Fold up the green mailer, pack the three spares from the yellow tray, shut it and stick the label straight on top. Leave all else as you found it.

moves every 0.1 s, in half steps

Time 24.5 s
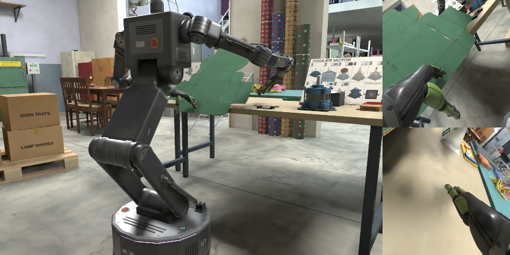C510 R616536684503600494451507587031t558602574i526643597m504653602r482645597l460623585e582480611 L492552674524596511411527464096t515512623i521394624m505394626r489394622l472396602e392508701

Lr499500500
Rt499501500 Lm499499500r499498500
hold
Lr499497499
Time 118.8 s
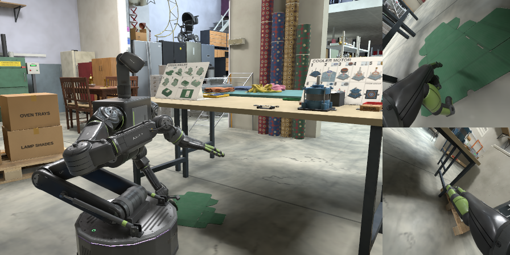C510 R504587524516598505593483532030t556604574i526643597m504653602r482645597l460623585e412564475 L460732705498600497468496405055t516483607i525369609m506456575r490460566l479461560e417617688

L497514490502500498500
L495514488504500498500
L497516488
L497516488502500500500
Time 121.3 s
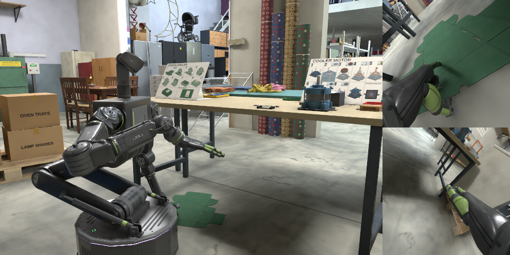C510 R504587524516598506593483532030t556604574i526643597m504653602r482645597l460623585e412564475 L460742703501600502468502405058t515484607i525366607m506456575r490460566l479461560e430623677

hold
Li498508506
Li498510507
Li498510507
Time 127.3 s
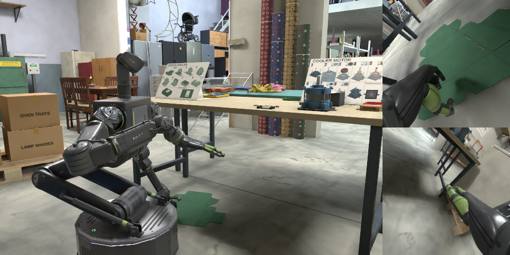C510 R504587524516598505593483532030t556604574i526643597m504653602r482645597l460623585e412564475 L462733710500600500468500405034t515487613i515420614m506456574r490460566l478461559e420618687

Lt500502499i500498499m500500501r500500501l501500500
Lr500500501
Li504505503m500500502
Li506507504
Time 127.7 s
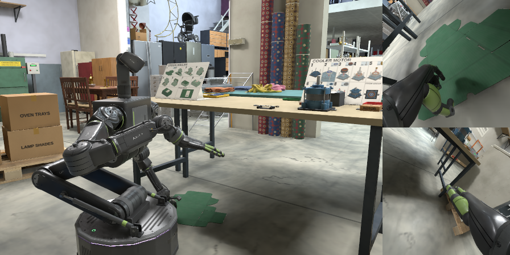C510 R504587524516598505593483532030t556604574i526643597m504653602r482645597l460623585e412564475 L462733710500600500468500405034t515488613i516421615m506456574r490460566l479461559e420618687

Li504507504
Li502492503
Li501489502
Li501489502
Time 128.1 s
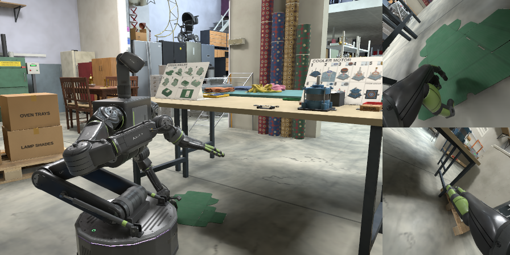C510 R504587524516598505593483532030t556604574i526643597m504653602r482645597l460623585e412564475 L462733710500600500468500405036t515489612i521419620m506456574r490460566l479461559e420618687

Li500493502
Li500495502
Li500495502
Li500495501
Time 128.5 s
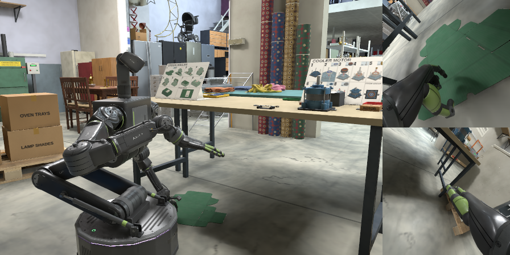C510 R504587524516598505593483532030t556604574i526643597m504653602r482645597l460623585e412564475 L462733710500600500468500405041t515489612i521409623m506456574r490460566l479461559e420618687

Li500494501
Li500494501
Li500494500
Li500494500
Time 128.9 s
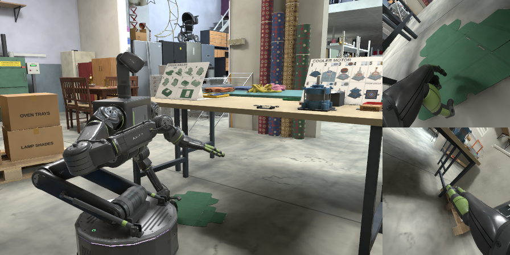C510 R504587524516598505593483532030t556604574i526643597m504653602r482645597l460623585e412564475 L462733710500600500468500405045t515489612i521401623m506456574r490460566l479461559e420618687

L500502498i500494500
L498506494502500500500i500495500
L497508490i501494499
L497508490502500500500i501493499
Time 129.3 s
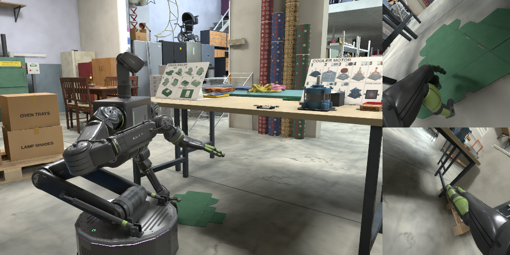C510 R504587524516598505593483532030t556604574i526643597m504653602r482645597l460623585e412564475 L462734709500600501468501405049t515489613i522393623m506456574r490460566l479461559e421619686

L497508492502500500500i500494498
L497506492502500500500i500493497
L499506492502500500500i500494497
L499508492502500500500
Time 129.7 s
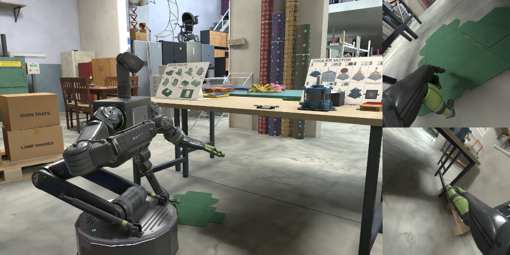C510 R504587524516598505593483532030t556604574i526643597m504653602r482645597l460623585e412564475 L462736707501600503468503405052t515489613i522386621m506456574r490460566l479461559e423620683

L498504496502500500500
hold
L500500500
hold
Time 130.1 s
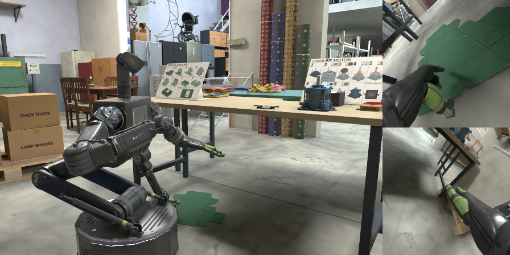C510 R504587524516598505593483532030t556604574i526643597m504653602r482645597l460623585e412564475 L461737707501600503468504405054t515489612i522383619m506456574r490460566l479461559e423621682

hold
L502510506
L505520510502500500500
L505522508
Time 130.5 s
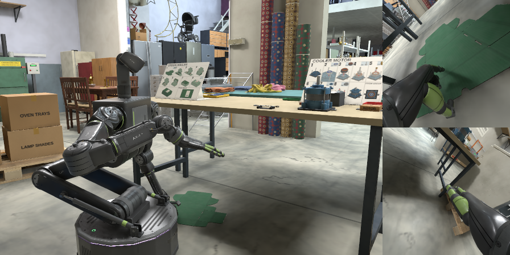C510 R504587524516598505593483532030t556604574i526643597m504653602r482645597l460623585e412564475 L462739708501600504468504405054t515489612i522383619m506456574r490460566l479461559e427622681

L500518502
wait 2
L500506502i501499499
Li501497498
Li501495497
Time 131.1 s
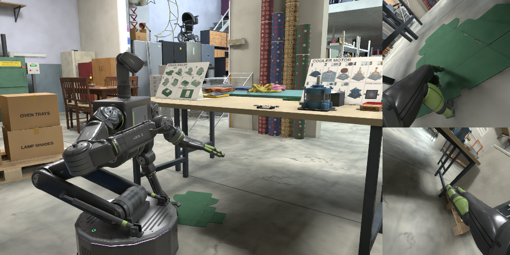C510 R504587524516598506593483532030t556604574i526643597m504653602r482645597l460623585e412564475 L462740708502600505468505405054t515488612i522382619m506456574r490460566l479461559e430623679

Li501496498
hold
L500504502
Li501501501
Li501504502
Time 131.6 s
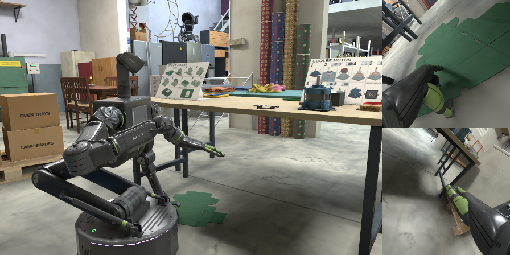C510 R504587524516598506593483532030t556604574i526643597m504653602r482645597l460623585e412564475 L462741708501600504468504405056t515488611i523379617m506456574r490460566l479461559e430623679

Li500507504
hold
Lt495496501i499505503
Lt489487499i499508504
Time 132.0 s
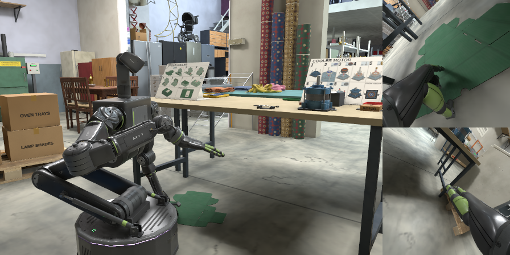C510 R504587524516598506593483532030t556604574i526643597m504653602r482645597l460623585e412564475 L462741708502600505468505405056t515489612i523381618m506456574r490460566l479461559e431623679

Li498507503
Li500507504
Li501508504
Li503506504
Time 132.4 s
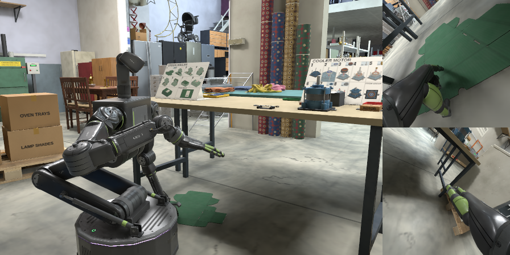C510 R504587524516598506593483532030t556604574i526643597m504653602r482645597l460623585e412564475 L463741707502600504469505405051t507484611i521380617m506456574r490460566l479461559e431623679

Lt497492500i504507504
Li504508505
Li504507504
Li503508504
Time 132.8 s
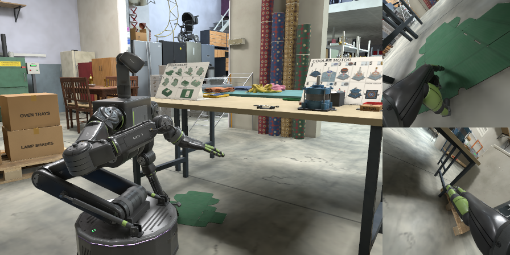C510 R504587524516598506593483532030t556604574i526643597m504653602r482645597l460623585e412564475 L462741707502600504469505405049t507483611i524380618m506456574r490460566l479461559e431623679

Li502508504
Li500508504
Li498508504
Li497508504
L496504504496502502500i497508504
L494502504494502502500i497508504
L494500504492502505500i498507503
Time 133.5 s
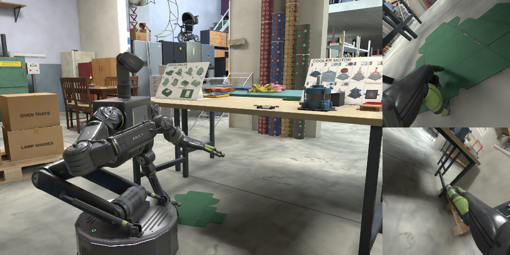C510 R504587524516598506593483532030t556604574i526643597m504653602r482645597l460623585e412564475 L463740707502600503469503405048t505482612i522381618m506456574r490460566l479461559e430623680

L496500502490500505500i499507503
L496498502488500505500t499492499i500505503
L496498502487500507500i502501501
L496496504485502507500t499491499i502499500
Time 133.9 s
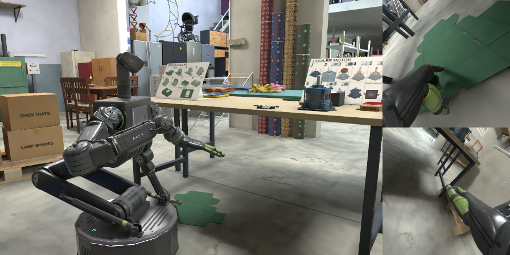C510 R504587524516598506593483532030t556604574i526643597m504653602r482645597l460623585e412564475 L462739707499600497469497405046t504479613i522380618m506456574r490460566l479461559e427621683

L498496504483502507500i503500500
L498496502483500507500t500497500
L500496500484500505500i501500500
L500498500488502505500
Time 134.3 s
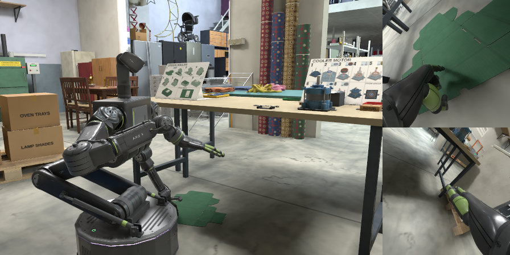C510 R504587524516598506593483532030t556604574i526643597m504653602r482645597l460623585e412564475 L462737708496599488469487406039t504472612i524380618m506456574r490460566l479461559e424619688

L500502498492502503500
hold
L500504498496500502500
hold
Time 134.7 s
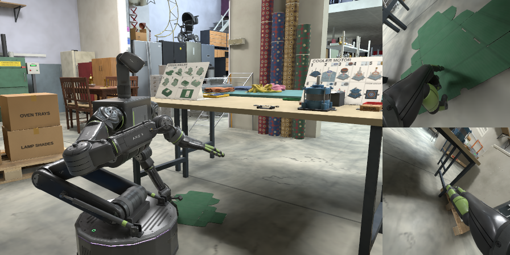C510 R504587524516598506593483532030t556604574i526643597m504653602r482645597l460623585e412564475 L462737708495599486469485406039t504472612i524379617m506456574r490460566l479461559e424618689

hold
L500496498
L498490498
L500492500
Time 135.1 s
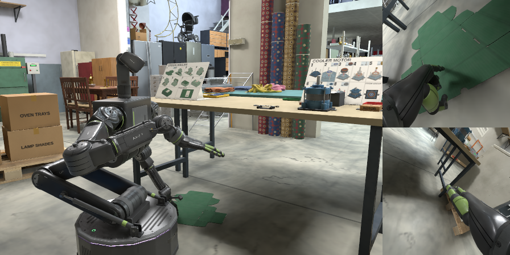C510 R504587524516598505593483532030t556604574i526643597m504653602r482645597l460623585e412564475 L462736708495599486469485406038t504472612i524381618m506456574r490460566l479461559e423618690

L500496500
hold
hold
L498484502506502498500t504507502i496509503
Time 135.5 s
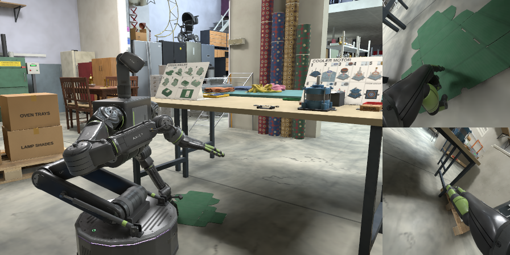C510 R504587524516598505593483532030t556604574i526643597m504653602r482645597l460623585e412564475 L462736708494599485469484406038t504472612i524381618m506456574r490460566l479461559e423617690

L496474504514502495500t511522509i492528504
L497482508519502492500t510520508
L499494508521502490500i495515498
L498498504514502495500i498506497
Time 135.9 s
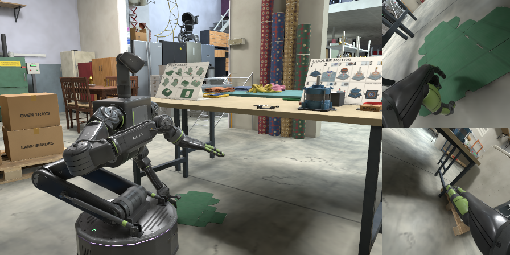C510 R504587524516598505593483532030t556604574i526643597m504653602r482645597l460623585e412564475 L461732710499600498466498406045t514492620i516409622m506456574r490460566l479461559e418617688

hold
L500500502
hold
hold
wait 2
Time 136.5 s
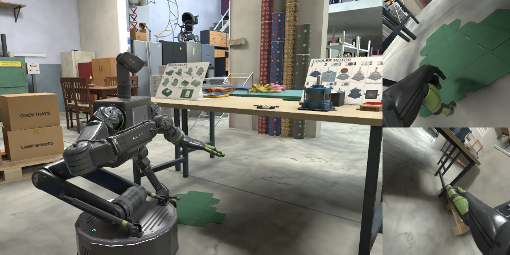C510 R504587524516598505593483532030t556604574i526643597m504653602r482645597l460623585e412564475 L461732710500600500466500406044t515493620i515413621m506456574r490460566l479461559e418617687

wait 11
Li505506504m500503504
Li506503503m499497509
Li504500503m499496510
Li501494501m499495510
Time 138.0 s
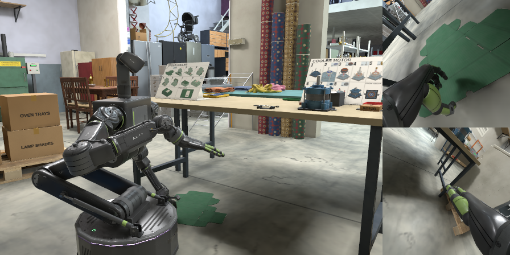C510 R504587524516598505593483532030t556604574i526643597m504653602r482645597l460623585e412564475 L461732710500600500466500406043t515493620i520415624m505455583r490460566l479461559e418617687

Li500494501m500494510
Li500494501m500493510
Li500495501m499492509
Li500494500m500491509
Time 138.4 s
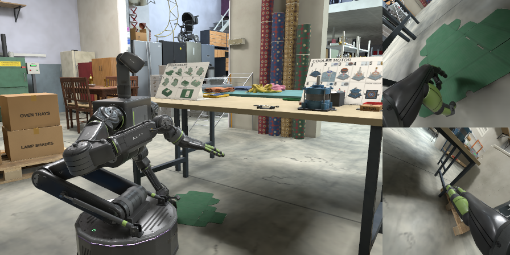C510 R504587524516598505593483532030t556604574i526643597m504653602r482645597l460623585e412564475 L461732710500600500466500406050t515493620i520408626m505448594r490460566l479461559e418617687

Li501493500m500490508
Li501493499m500489508
Li501493499m500488507
Li500493498m500488506
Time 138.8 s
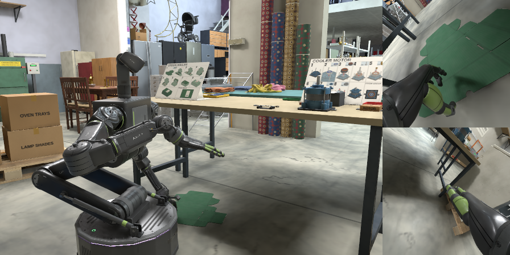C510 R504587524516598505593483532030t556604574i526643597m504653602r482645597l460623585e412564475 L461732710500600500466500406063t515493620i521398625m505433607r490460566l479461559e418617687

Li500494498m500487505
Li500495498m500486504
Li500496499m500489504
Lm500493504
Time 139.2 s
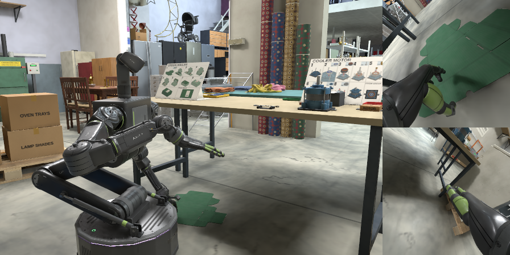C510 R504587524516598505593483532030t556604574i526643597m504653602r482645597l460623585e412564475 L461732710500600500466500406074t515493620i521391623m505418612r490460566l479461559e418617687

Lm500495503
Lm500495503
Lm499495503
Lm499496503
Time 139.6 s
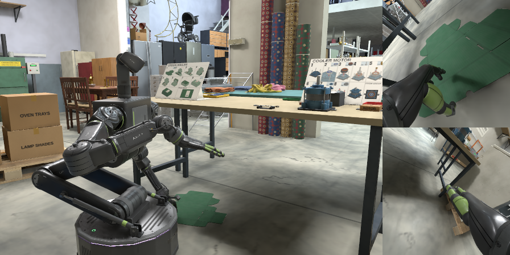C510 R504587524516598505593483532030t556604574i526643597m504653602r482645597l460623585e412564475 L461732710500600500466500406078t515493620i521391623m505409618r490460566l479461559e418617687

Lm500496503
Lm500495503
Lm500495502
Lm500495502
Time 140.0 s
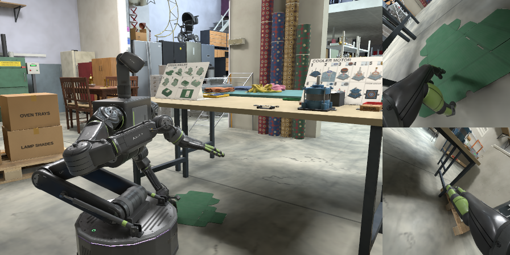C510 R504587524516598505593483532030t556604574i526643597m504653602r482645597l460623585e412564475 L461732710500600500466500406081t515493620i521391623m504403621r490460566l479461559e418617687

Lm500495502
Lm500495502
Lm500494501
Lm500494501
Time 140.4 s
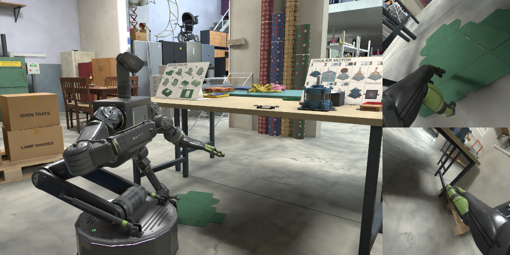C510 R504587524516598505593483532030t556604574i526643597m504653602r482645597l460623585e412564475 L461732710500600500466500406085t515493620i521391623m504396624r490460566l479461559e418617687

Lm500494501
Lm500495501
hold
Lm500499500
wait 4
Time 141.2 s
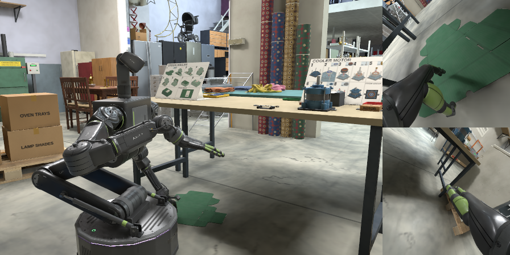C510 R504587524516598505593483532030t556604574i526643597m504653602r482645597l460623585e412564475 L461732710500600500466500406089t515494620i521391623m504389625r490460566l479461559e418617687

hold
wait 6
L502510502502500500500
L502520502504500498500
L502524500
